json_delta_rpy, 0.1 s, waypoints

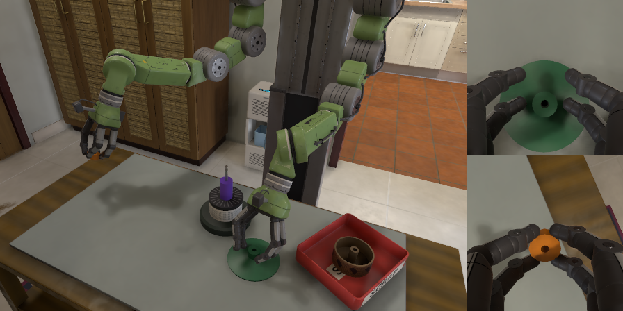R 605 -434 983, 43 -20 -88, -36 -93 4, 9, tips 19 -12 145, 18 13 146, -18 14 145, -18 -14 145. L 673 78 903, 56 -12 -82, -20 -98 0, 40, tips 18 28 147, 18 -28 147, -18 -29 146, -18 29 146. Base. Camera 1142 232 1467, -77 -34 -54, -41 91 2

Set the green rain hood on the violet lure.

{"right": {"position": {"x": -0.1, "y": -0.4, "z": -0.2}, "rotation": {"roll": 0.0, "pitch": 0.3, "yaw": 0.1}, "grip": 0.00, "thumb": {"thumb_x": 0.1, "thumb_y": 8.0, "thumb_z": -3.1}, "index": {"index_x": 0.0, "index_y": -12.0, "index_z": -5.0}, "middle": {"middle_x": 0.0, "middle_y": -13.6, "middle_z": -5.7}, "ring": {"ring_x": 0.0, "ring_y": 13.2, "ring_z": -5.3}}, "left": {"position": {"x": 0.3, "y": -0.3, "z": -0.5}, "rotation": {"roll": -0.1, "pitch": 0.0, "yaw": 0.0}, "grip": 0.11, "thumb": {"thumb_x": 0.0, "thumb_y": -12.9, "thumb_z": 0.0}, "index": {"index_x": 0.0, "index_y": 12.3, "index_z": 0.0}, "middle": {"middle_x": 0.0, "middle_y": 14.3, "middle_z": 0.1}, "ring": {"ring_x": 0.0, "ring_y": -14.3, "ring_z": 0.1}}, "base": {"forward": -0.7, "left": 0.6, "turn_left": 0.0}}
